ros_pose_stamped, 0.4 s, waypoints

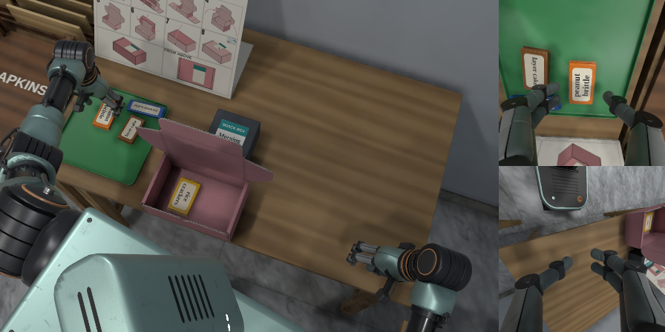R 370 -203 183, 0 42 -91, -1 91 42, 26, tips 0 -22 145, 12 21 146, -12 21 147. L 443 569 60, 0 0 -100, -19 98 0, 63, tips 0 40 146, 12 -40 147, -12 -40 147. Base. Camera 73 -88 1279, 31 18 -93, 49 -87 0
right_pose: {position: {x: 0.3697, y: -0.2030, z: 0.1834}, orientation: {x: 0.005, y: -0.976, z: -0.216, w: 0.000}}
right_gripper: {position: 0.0256}
right_thumb: {thumb_x: 0.0000, thumb_y: -0.0219, thumb_z: 0.1452}
right_index: {index_x: 0.0115, index_y: 0.0207, index_z: 0.1464}
right_middle: {middle_x: -0.0115, middle_y: 0.0209, middle_z: 0.1467}
left_pose: {position: {x: 0.4431, y: 0.5686, z: 0.0604}, orientation: {x: -0.094, y: 0.996, z: 0.001, w: 0.001}}
left_gripper: {position: 0.0633}
left_thumb: {thumb_x: 0.0000, thumb_y: 0.0403, thumb_z: 0.1455}
left_index: {index_x: 0.0115, index_y: -0.0401, index_z: 0.1467}
left_middle: {middle_x: -0.0115, middle_y: -0.0401, middle_z: 0.1469}
base: {forward: 0.0000, left: 0.0000, turn_left: 0.000}

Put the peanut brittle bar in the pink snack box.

right_pose: {position: {x: 0.3695, y: -0.2029, z: 0.1835}, orientation: {x: 0.005, y: -0.976, z: -0.217, w: 0.000}}
right_gripper: {position: 0.0259}
right_index: {index_x: 0.0115, index_y: 0.0205, index_z: 0.1465}
right_middle: {middle_x: -0.0115, middle_y: 0.0212, middle_z: 0.1468}
left_pose: {position: {x: 0.4444, y: 0.5673, z: 0.0227}, orientation: {x: -0.094, y: 0.996, z: 0.001, w: 0.001}}
left_thumb: {thumb_x: 0.0000, thumb_y: 0.0404, thumb_z: 0.1455}
left_index: {index_x: 0.0115, index_y: -0.0404, index_z: 0.1467}
left_middle: {middle_x: -0.0115, middle_y: -0.0399, middle_z: 0.1469}
